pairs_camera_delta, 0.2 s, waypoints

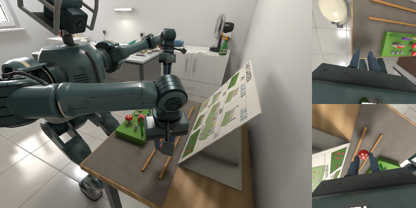R 23 125 448, -3 71 71, -98 12 -15, 29. L 61 -153 803, -2 96 29, -54 24 -81, 24. Base. Camera 432, 0 -84 -54

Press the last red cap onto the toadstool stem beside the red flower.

R: position x=-20 y=-49 z=+4 rotation rx=-1.3 ry=-15.3 rz=-9.5 grip=-29 | L: position x=+0 y=+0 z=+0 | base forward=+0 left=+0 turn_left=+0.0
